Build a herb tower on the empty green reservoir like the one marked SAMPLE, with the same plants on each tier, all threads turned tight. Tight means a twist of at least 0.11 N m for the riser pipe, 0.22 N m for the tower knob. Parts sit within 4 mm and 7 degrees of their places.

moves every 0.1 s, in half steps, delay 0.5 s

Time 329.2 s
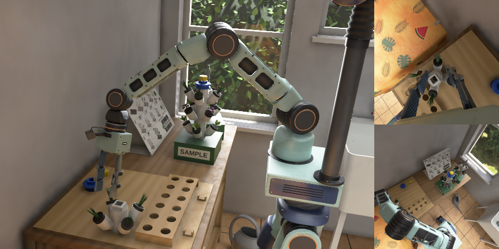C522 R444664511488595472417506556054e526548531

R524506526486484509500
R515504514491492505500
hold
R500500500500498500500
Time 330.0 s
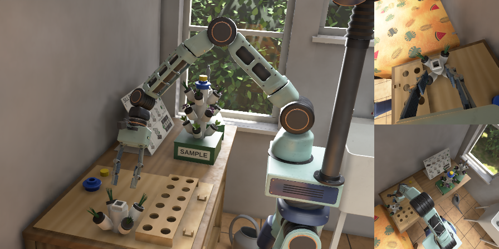C522 R456665524486582444403500525054e529547559

R499518490
R495536479e478520486
R492544471e474526486
R492542471502502499500
R494534477
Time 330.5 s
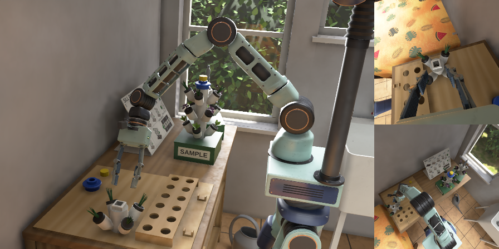C522 R456665524486582444403500524054e529547559

R497522484500500500500
R497512492
R499504498
hold
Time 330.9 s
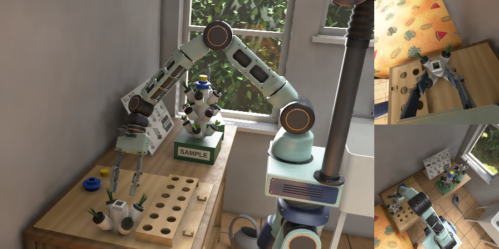C522 R455671520487582444403500524054e525550558

R500498500500500500460
R500500500500500500460
R500500500500500500460
R500500500500500500460
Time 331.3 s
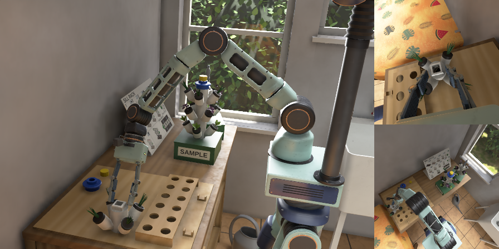C522 R454677516487582444403501524054e522554557

R500500500500500500490
R500500500500500500490
R500500500500500500490
hold
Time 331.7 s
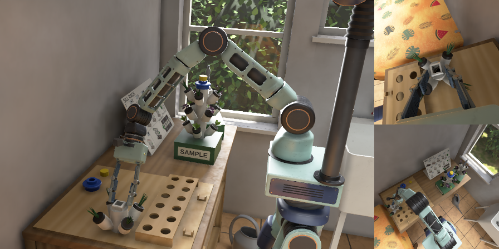C522 R454677516487582445403501524044e522554557

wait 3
R500470500
R500442500
R500434500
R501452502
R500474500
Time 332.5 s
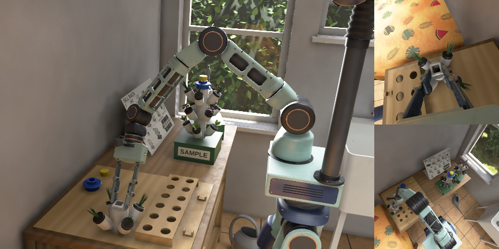C522 R454677516487582444403501524035e522554557

R500490500
R500498500
hold
hold
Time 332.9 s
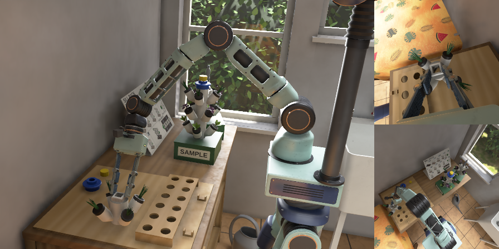C522 R454667516487582445403500524035e526548555

B500497500
B500493500
B500489500
B500484500
B500480500
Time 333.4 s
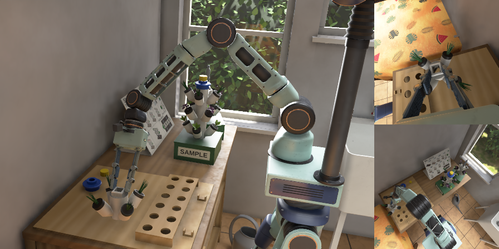C522 R454664516487582445403501524035e528547555

B500476500
B500473500
B500469500
B500467500
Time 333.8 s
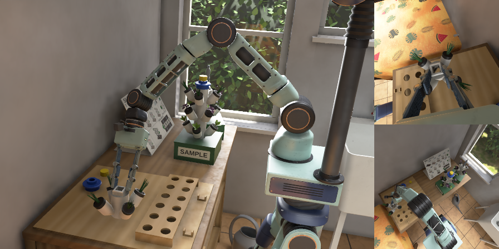C522 R455664519487582445403501524035e528547557

B500465500
B500464500
B500463500
B500463500
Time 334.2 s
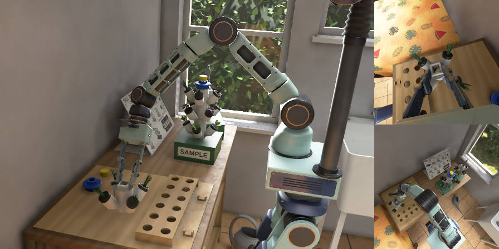C522 R457664527487582445403501524035e530547567

B500463500
B500463500
B500464500
B500467500
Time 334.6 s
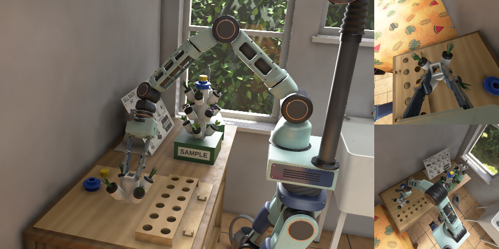C522 R460664541487582445403501524035e534547582

B500470500
B500473500
B500477500
B500480500
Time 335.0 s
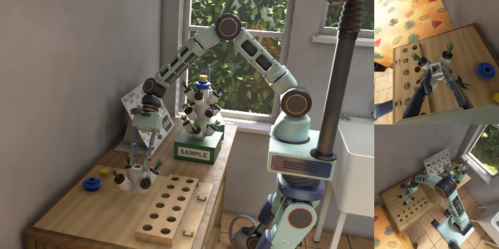C522 R464664559487582445403501524035e538547597

B500484500
B500489500
B500494500
hold
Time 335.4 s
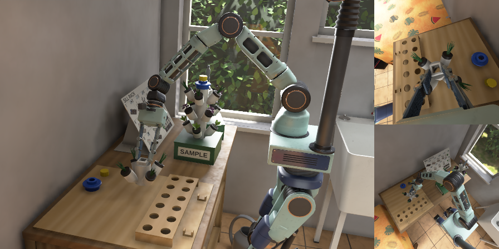C522 R467664572487582445403501524035e541547610

hold
R501474521499510498500
R503448545501520497500
R507430563501526496500
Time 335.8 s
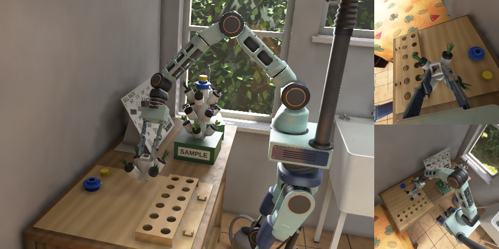C522 R469664579487582445403501524035e543547617

R507422568498528494500
R504418573498530494500
R505418575501530496500
R505418575501532496500
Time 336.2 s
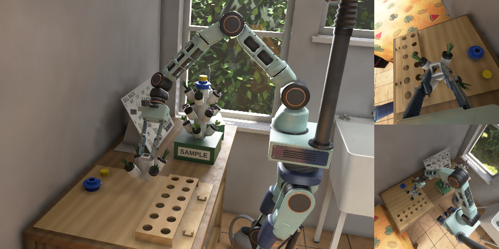C522 R469662581486582445404501527035e544545618

R504418573498532494500
R506418572498530494500
R506420572498530494500
R504420573499532496500
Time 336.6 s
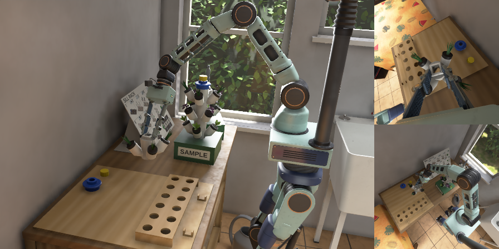C522 R470646595477583449412505546035e556536619

R505420575499532496500
R509420575497532497500
R513426574497532497500
R516428577497532499500
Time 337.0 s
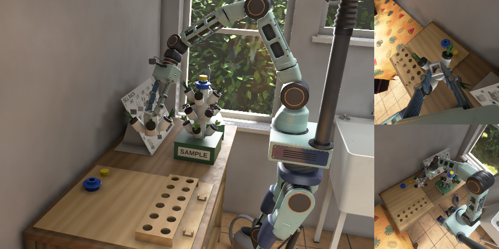C522 R472628611469584455425508566035e567528619

R521430579499532498500
R527432584499534498500
R533438584498536501500
R539444586500536500500
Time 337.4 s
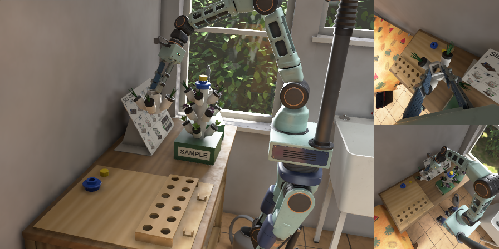C522 R473611628462585462444512582035e575524618

R543448587500536500500
R547456585501536502500
R553462585503536501500
R559466585503536501500
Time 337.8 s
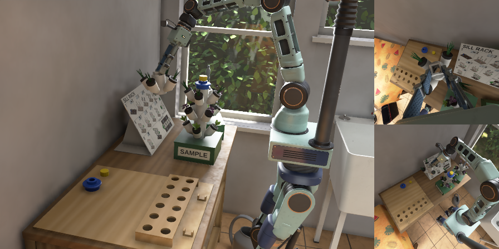C522 R478596645456585472466513593035e582522618

R561472585504536501500
R566480585504534501500
R569484584505534502500
R573490581507534502500
